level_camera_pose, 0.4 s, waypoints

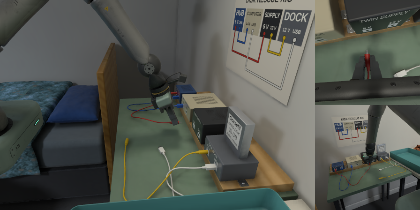R 66 383 675, 41 91 0, 1 0 -100, 10. Base. Camera 455, 0 43 90, 100 -1 0
R517596419541591500501500400010 B500500500

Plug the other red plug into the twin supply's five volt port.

R525598416541591505512500401000
